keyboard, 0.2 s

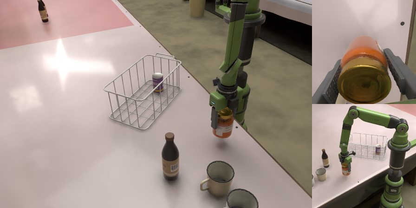R 209 624 711, 0 100 1, 87 0 49, 71. Camera 723, -3 59 80, 100 6 0

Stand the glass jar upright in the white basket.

> a5 r28 w5 q3 x10
